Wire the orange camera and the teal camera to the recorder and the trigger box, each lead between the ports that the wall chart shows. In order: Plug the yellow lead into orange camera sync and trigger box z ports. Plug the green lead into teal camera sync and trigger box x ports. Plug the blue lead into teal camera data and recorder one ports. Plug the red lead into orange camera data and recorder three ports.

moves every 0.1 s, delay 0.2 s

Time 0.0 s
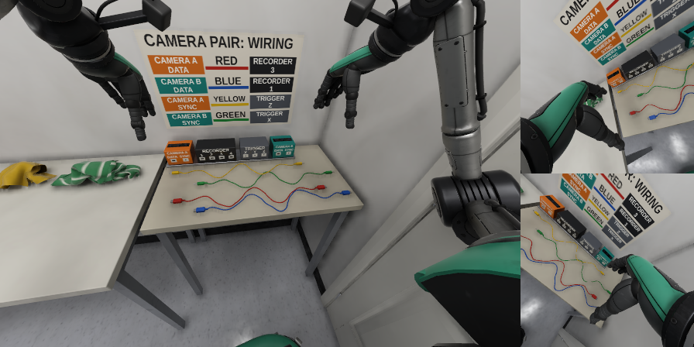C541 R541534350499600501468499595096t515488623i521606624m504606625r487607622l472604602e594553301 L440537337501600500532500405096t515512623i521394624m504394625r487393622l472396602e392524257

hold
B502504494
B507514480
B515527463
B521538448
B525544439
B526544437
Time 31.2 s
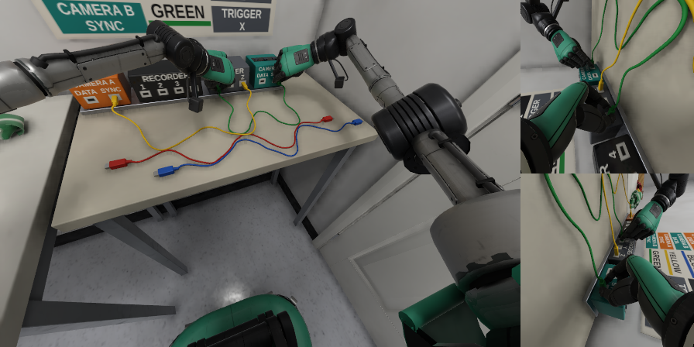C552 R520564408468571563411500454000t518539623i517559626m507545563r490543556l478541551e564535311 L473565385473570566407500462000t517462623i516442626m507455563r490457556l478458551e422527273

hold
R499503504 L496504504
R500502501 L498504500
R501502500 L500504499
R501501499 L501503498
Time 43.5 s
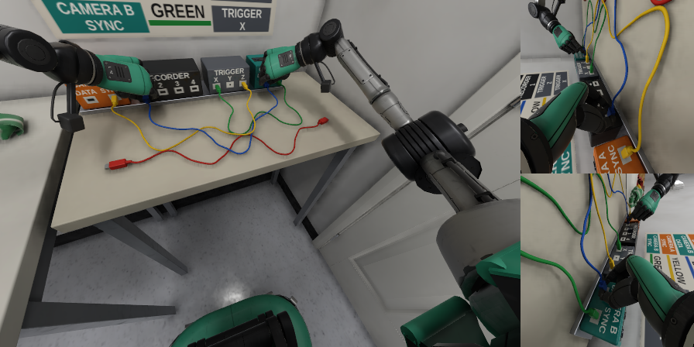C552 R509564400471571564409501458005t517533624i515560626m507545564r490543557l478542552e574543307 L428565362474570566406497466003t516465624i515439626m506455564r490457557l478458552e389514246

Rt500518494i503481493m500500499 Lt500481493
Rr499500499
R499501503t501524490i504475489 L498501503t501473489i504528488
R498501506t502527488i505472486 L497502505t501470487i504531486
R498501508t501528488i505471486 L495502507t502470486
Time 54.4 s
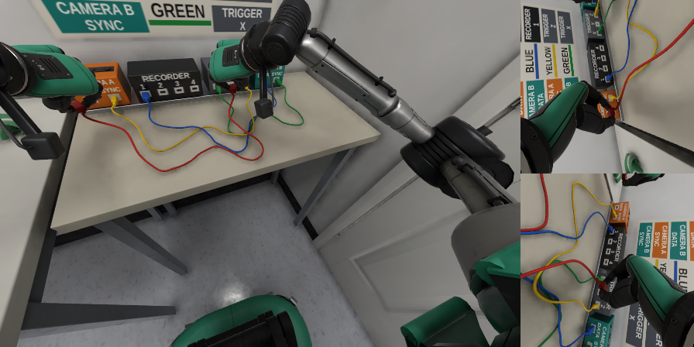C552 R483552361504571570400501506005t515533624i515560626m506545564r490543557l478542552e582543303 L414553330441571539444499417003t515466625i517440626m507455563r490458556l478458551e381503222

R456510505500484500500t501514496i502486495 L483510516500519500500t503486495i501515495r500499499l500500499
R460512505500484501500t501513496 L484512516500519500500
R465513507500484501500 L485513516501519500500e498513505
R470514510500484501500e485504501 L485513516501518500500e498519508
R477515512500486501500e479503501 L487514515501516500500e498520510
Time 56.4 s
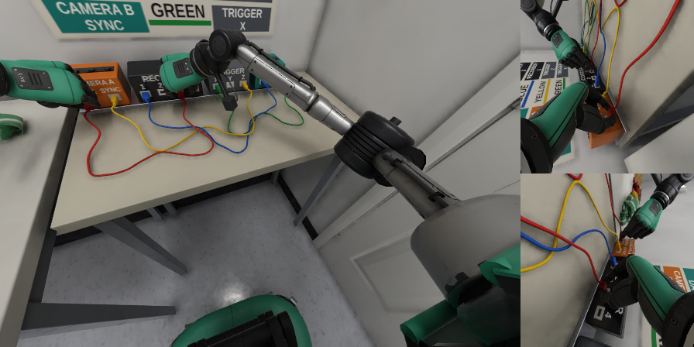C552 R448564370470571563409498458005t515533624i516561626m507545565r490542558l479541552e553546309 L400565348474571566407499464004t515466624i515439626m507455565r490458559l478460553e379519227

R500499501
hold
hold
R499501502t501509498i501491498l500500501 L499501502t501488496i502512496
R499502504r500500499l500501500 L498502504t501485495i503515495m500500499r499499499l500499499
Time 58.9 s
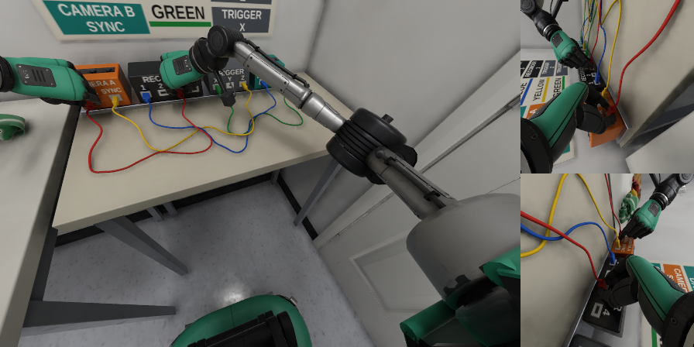C552 R447564374469571563409498458003t518535624i517560626m507545563r490543556l478542551e548546310 L399565352474571566406499465002t518464624i515439626m507455563r490457556l478459551e380521231

L501501499
R501501499t502525490i504472487m500501500 Lt500472487
Rt503526489i505470486
Rt503528488i505469485 Lt500479492i505525490r500500499
Rt502521492i504476490 Lt500483494i504519493
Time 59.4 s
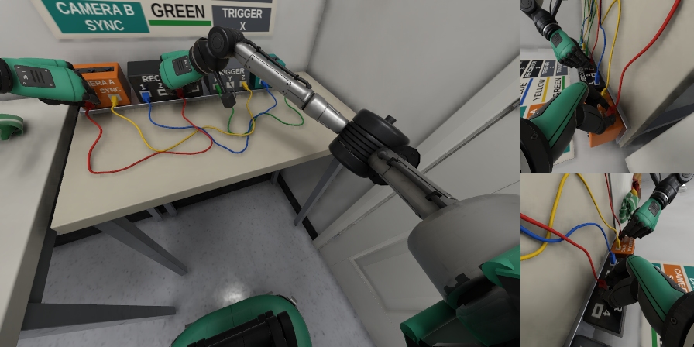C552 R447564373470571563409498458003t517535624i516560626m507545563r490543556l478542551e550546309 L399565350474571566407499464002t516465624i515439626m507455563r490457556l478459551e380520229

R501500500t501508498i502492498 Lt500494498i501507498r500500499
R500500501t501500500i501501500 L500500501t501500500i500499500r500500501
Rt501499500i501501500 Lt500501500
Rt500498500i500501500 Lt500502500i500499500
Rt500498500i500501500 Lt500502500i500498500
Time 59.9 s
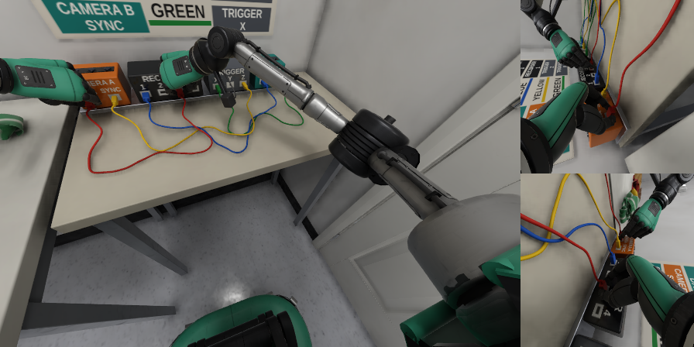C552 R447564373470571563409498459006t517534624i516563626m507545563r490543556l478542551e550546309 L399565351474571566407499464005t516466624i515437627m507455563r490457556l478459551e380520230

Rt500494500i500505499m500499501r500499501l500499501 Lt500505500i500495499m500500502r500500501l500501501
Rt499490500i499510499m500499505r500500503 Lt499511500i499491499m500502504r500500503l500501504
R501497498t499491500i499508499m500498507r500499504l500499504 L501498499t499509500m500501507r500502505l500501503
R503489494m500498508r500499503l501499503 L503489494i500496500m499500506r500501504l501501506
R506479488t499498500m500500506r500497504l501499506 L505479488m499500506r500503504l501501504e497489488
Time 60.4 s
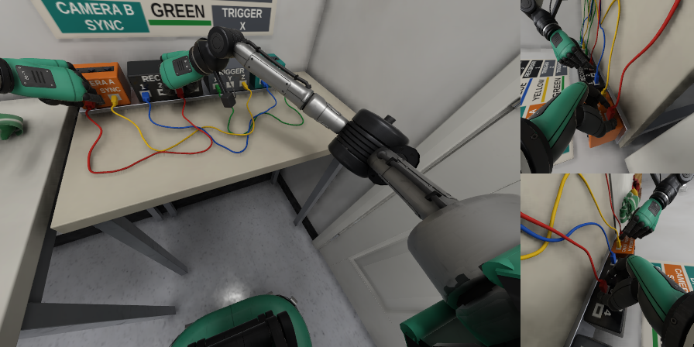C552 R447564373470571563409498459017t516525624i516570626m507544566r490543558l478541552e550546309 L399565351474571566407499464016t516475624i515430626m507457566r490457559l478460554e380520230

R509470481r500498504 L508470481m500500502r500502504l501501504e496485482
R511467475i500499500m500501502l501500504 L511467475m500500502r500501503e495486477
R513467471r500500502 L513467471500500499500m500500502
R513469470r500500502 L514470470
R514470469r500500502 L514471469r500500501
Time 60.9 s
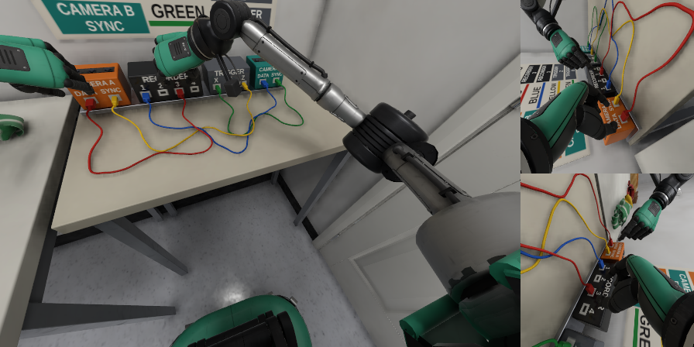C552 R451553366470571564409498458022t515522624i515573625m507544573r490540564l478539558e556543309 L402554344474570566407499464021t515478624i515428626m506457572r490460565l479461559e378515222

R514473469e518488500 L514472469m500499501
R512478474 L512477474
R508484481 L509483481
R504492490 L505492491
hold
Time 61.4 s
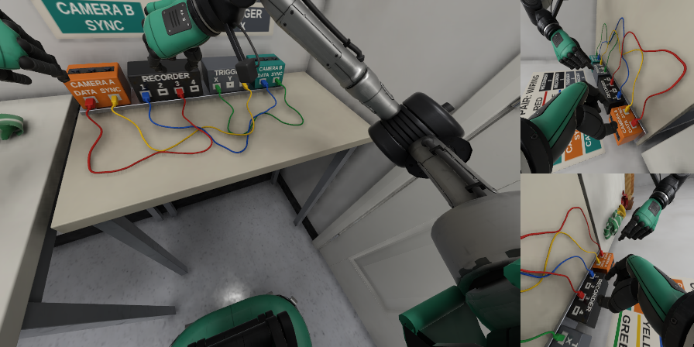C552 R458539350470571564409498459021t515522624i515572625m507544574r490540566l479540559e565538310 L409540328474570566407499464021t515478624i515428626m506457574r490460566l479461560e376514210

L500500500
hold
R500499500
hold
L500499500
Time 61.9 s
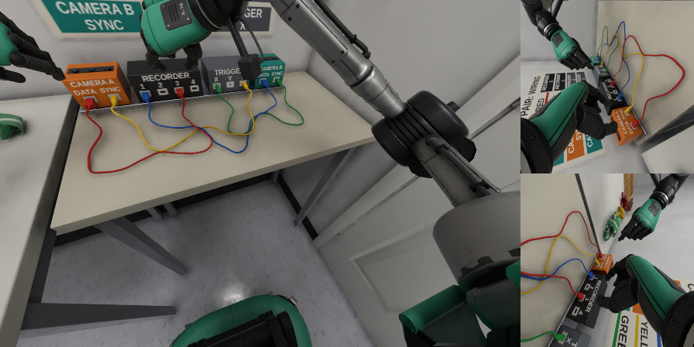C552 R459537348470571563409498458021t515522624i515572625m507544574r490540566l479540559e567537309 L411538325474571566407499464021t515478624i515428626m506456574r490460566l479461560e376514208

hold
hold
hold
hold
hold
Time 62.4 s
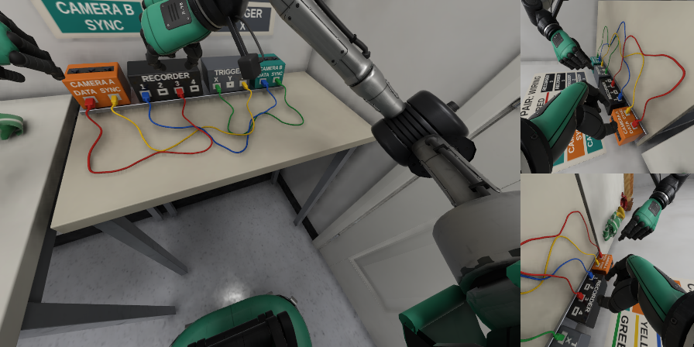C552 R459537348470571563409498458021t515522624i515572625m507544574r490540566l479540559e566537309 L411537326474571566407499464021t515478624i515428626m506456574r490460566l479461560e376514208

hold
hold
hold
hold
hold
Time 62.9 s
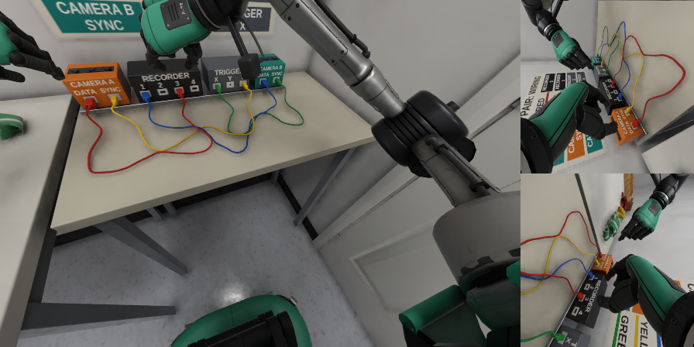C552 R459537348470571563409498458021t515522624i515572625m507544574r490540566l479540559e566537309 L411537326474571566407499464021t515478624i515428626m506456574r490460566l479461560e376514208

done
